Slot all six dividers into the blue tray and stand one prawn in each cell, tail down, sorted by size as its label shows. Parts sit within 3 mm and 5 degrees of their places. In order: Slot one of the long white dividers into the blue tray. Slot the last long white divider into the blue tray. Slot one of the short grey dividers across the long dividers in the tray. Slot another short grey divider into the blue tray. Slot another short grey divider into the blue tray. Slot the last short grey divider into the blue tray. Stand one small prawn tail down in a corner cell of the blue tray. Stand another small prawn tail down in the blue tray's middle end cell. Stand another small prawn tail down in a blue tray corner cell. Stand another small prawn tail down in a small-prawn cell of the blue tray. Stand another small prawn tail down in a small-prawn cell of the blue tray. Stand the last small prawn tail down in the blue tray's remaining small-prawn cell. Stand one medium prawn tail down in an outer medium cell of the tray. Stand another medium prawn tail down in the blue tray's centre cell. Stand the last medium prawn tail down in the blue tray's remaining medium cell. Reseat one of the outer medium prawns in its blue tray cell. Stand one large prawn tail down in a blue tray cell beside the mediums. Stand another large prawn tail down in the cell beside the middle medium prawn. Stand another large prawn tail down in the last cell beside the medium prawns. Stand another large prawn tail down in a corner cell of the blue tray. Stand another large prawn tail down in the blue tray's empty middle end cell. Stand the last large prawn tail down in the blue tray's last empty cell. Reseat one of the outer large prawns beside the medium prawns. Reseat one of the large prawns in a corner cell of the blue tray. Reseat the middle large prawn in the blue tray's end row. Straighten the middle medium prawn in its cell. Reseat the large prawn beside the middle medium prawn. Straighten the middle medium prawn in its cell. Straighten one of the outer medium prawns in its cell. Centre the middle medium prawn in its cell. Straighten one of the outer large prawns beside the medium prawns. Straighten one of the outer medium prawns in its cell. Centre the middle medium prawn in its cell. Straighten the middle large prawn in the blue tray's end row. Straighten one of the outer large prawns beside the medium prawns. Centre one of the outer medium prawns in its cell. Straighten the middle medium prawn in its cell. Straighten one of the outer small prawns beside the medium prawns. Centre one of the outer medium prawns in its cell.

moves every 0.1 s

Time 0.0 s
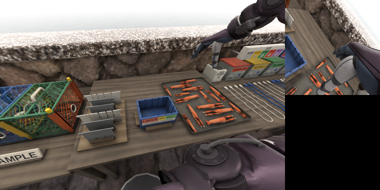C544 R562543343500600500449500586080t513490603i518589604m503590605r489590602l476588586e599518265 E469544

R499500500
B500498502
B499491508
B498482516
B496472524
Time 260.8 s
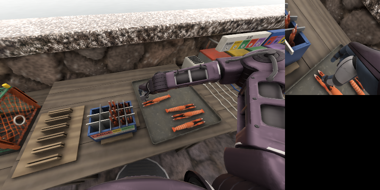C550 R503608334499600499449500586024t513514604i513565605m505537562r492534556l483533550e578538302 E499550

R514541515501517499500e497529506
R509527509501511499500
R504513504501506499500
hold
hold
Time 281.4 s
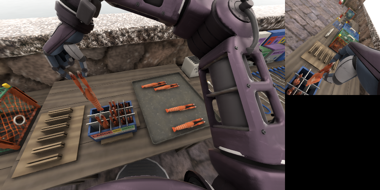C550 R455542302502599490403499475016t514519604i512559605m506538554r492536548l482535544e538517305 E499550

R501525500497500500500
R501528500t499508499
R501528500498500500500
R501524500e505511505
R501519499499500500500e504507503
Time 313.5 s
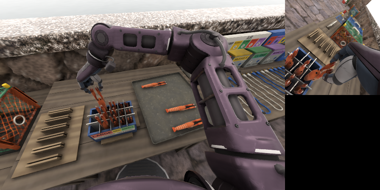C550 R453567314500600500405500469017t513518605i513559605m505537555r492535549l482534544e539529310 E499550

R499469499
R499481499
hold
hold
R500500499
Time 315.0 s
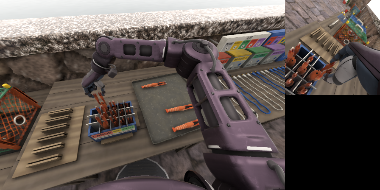C550 R453580315502600495405500469017t513518605i513559605m505537555r492535549l482534544e538537312 E499550

R500523500
R500514499
R500506499
hold
hold
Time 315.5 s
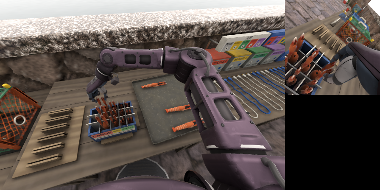C550 R453586315502600494405500469017t513518605i513559605m505537555r492535549l482534544e538542313 E499550

R499498499
R499495500
hold
hold
R499502499
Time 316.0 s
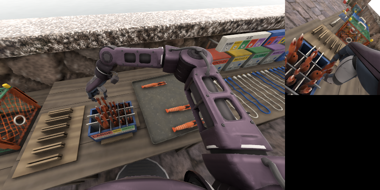C550 R453585315502600494405500469017t513518605i513559605m505537555r492535549l482534544e537541312 E499550

R499505499
hold
hold
hold
R500501498
R500501497t500506499i500495499r500501500
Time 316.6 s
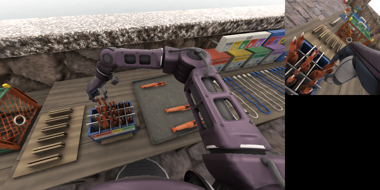C550 R452586315502600494405500469017t513518605i513559605m505537555r492535549l482534544e537542312 E499550

R500501497t500502500i500498500
Rt500499500i500501500r500499500
Rt500497500i500503500r500499500
Rt500495500i500505500
Rt500494500i500506500m500500503r500500503l500500501
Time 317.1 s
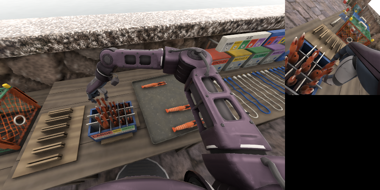C550 R453587314502600494405500469023t513514605i513564605m505537555r492534549l482534544e538542312 E499550

Rt500497500i500504500m500500505
Rm500500505l500499504
R500498499m500500504r500500502
R500491499m500500503l500500503
R499483499r500500502
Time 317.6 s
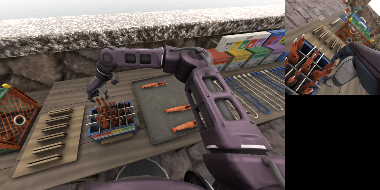C550 R453585314502600494405500469027t513512605i513566605m505537562r492534553l482533548e538541312 E499550

R499473500l500500501e498483497
R498467502r500500502l501499502
R498469504l501499501
R497477505
R497488504r500500501
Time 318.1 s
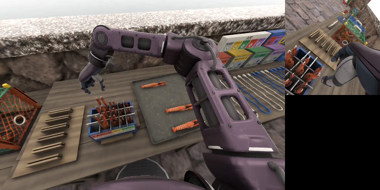C550 R452571316502600494405500469027t513512605i513566605m505537562r492534555l482533550e536534311 E499550

R498495501
hold
hold
hold
R508501500500503500500t500504500i500497500
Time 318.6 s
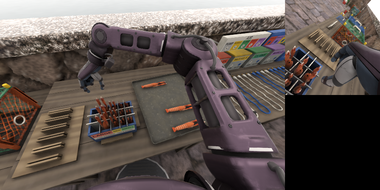C550 R452571317502600494405500469027t513512605i513566605m505537562r492534556l482533550e535534311 E499550

R519502502500507500500t501508499i501492499m500500498r500500498l500500498
R536504504501513500500t500503500i500497500m499500500r499500500l500501500e544492497
R550507506501518499500t500498500i500502500m500500501l500500501
R560511507501522499500r500500501
R563516508501523499500e565496483
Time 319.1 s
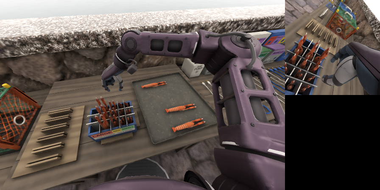C550 R474575320501600495400501497024t513514604i513564605m505537562r492534555l482533550e557531308 E499550

R563521508501523499500e563498478
R561523507501523499500e558501475
R561524507501523499500e555506472
R561524508501523499500e551508469
R560524508501522499500e547511467
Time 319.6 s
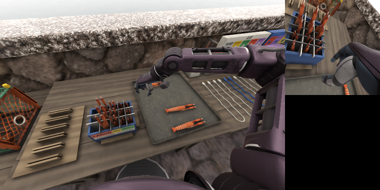C550 R505587324500600496407501536024t513514604i513565605m505537563r492534556l482533550e586533296 E499550

R560524507501522499500e543514465
R560525507501522499500e540516463
R561525508501523499500e536518462
R561525508500523499500e531518462
R561525508500523499500
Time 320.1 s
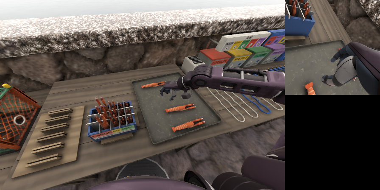C550 R535599328499600497427501569024t513514604i513565605m505537563r492534556l482533550e605541277 E499550

R561525508501523499500
R561524508501523498500
R561524508501523498500
R560524508501522499500
R554522507501520499500
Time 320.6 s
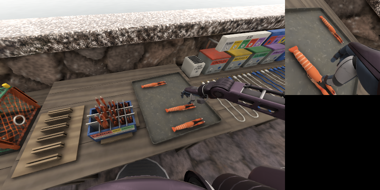C550 R566611332499600499459501591024t513514604i513565605m505537563r492534556l482533550e613549260 E499550

R547519507501517499500
R538515506501515499500
R530512504501512499500
R517507502
hold
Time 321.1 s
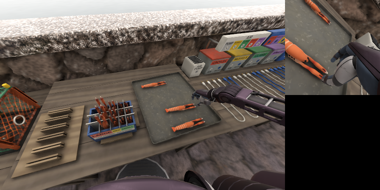C550 R581617334500600500477500597024t513514604i513565605m505537563r492534556l482533550e615552255 E499550

R500499500
hold
R499499500
hold
hold
R498499501
hold
R498499500
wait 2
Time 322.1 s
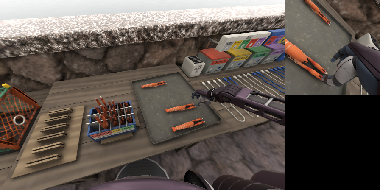C550 R581617335500600500477500597024t513514604i513565605m505537563r492534556l482533550e615552255 E499550

R499500500
R499504500500501500500e500498502
R498510499e500499504
R498517499500501500500e498501506
R498522499500501500500e498503507
R499522499
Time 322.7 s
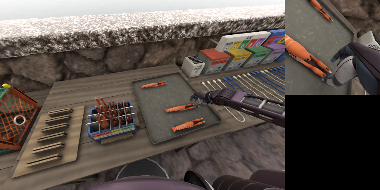C550 R581623335500600500479500598024t513514604i513565605m505537563r492534556l482533550e614553257 E499550

R499519499
R499513499
hold
hold
hold
Rt500506500i500495500
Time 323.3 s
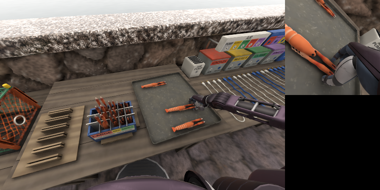C550 R581629334500600500479500598024t513514604i513565605m505537563r492534556l482533550e614554259 E499550

hold
R499500500t500505500i500495500
Rt500501500i500498500
Rt500504499i500496499m500500499l500500499
Rt501507498i501493498m500500497r500500497l500500498
Rl501500498
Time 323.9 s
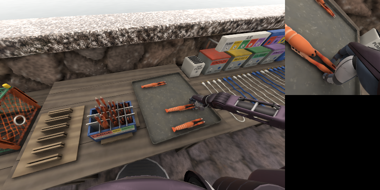C550 R581629334500600500479500598017t513519604i513560605m505537561r492534554l482533549e614554259 E499550

Rt500507499i501493499m500500497l501500498
Rm500500497r500500498l501500498
Rr500500498l500500498
Rm500500497r500500498l500500498
hold
Rm500500498r500501498l500501498
hold
R500499500
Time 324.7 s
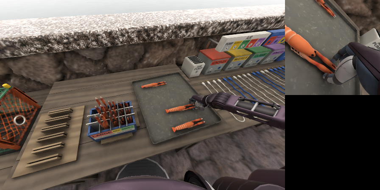C550 R581629334500600500479500598017t513519604i513560605m505537555r492535549l482534545e614554259 E499550

hold
Rt501507499m500501499r499501499l500501499
R499500499
hold
R499499499
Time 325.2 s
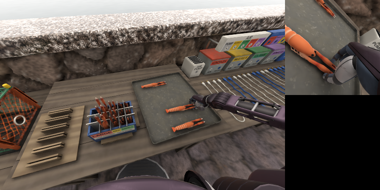C550 R581629334500600500479500598017t513519604i513560605m505538554r491536548l482535543e614554259 E499550

R498491500
R497482499
R493469499
R489458497
R482447496
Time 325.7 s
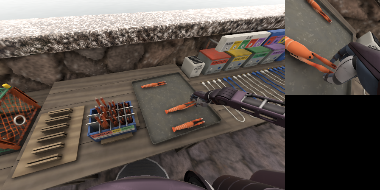C550 R579618334500600500479500598017t513519604i513560605m505538554r491536548l482535543e615552256 E499550

R476441495
R473440494
R473445494
R473457494e496486509
R474471495e495486512
